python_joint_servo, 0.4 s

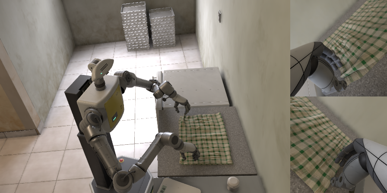R joints 50 47 -52 118 44 -74 46, 639 -114 59, 0 0 -100, 89 46 0, 38, tips 14 24 134, 25 78 135, 6 78 135, -11 78 131. L joints 16 48 -24 144 25 -101 56, 497 276 54, 1 0 -100, -100 -5 -1, 37, tips 14 -24 134, 25 -77 135, 6 -77 136, -11 -78 132. Torso joints 706. Camera 874 -1115 1367, -33 71 -62, 93 34 -11
right.servo_j([0.881, 0.821, -0.915, 2.058, 0.761, -1.291, 0.810])
right.gripper.move(0.038)
right.move_thumb(0.014, 0.024, 0.134)
right.move_index(0.025, 0.078, 0.135)
right.move_middle(0.006, 0.078, 0.135)
right.move_ring(-0.011, 0.078, 0.131)
left.servo_j([0.277, 0.832, -0.421, 2.520, 0.444, -1.762, 0.978])
left.gripper.move(0.037)
left.move_thumb(0.014, -0.024, 0.134)
left.move_index(0.025, -0.077, 0.135)
left.move_middle(0.006, -0.077, 0.136)
left.move_ring(-0.011, -0.078, 0.132)
torso.move(0.706)

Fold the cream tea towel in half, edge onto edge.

right.servo_j([0.904, 0.821, -0.907, 2.055, 0.787, -1.306, 0.808])
right.move_thumb(0.015, 0.023, 0.134)
left.servo_j([0.252, 0.520, -0.245, 2.513, 0.314, -1.972, 0.680])
left.move_thumb(0.014, -0.023, 0.134)
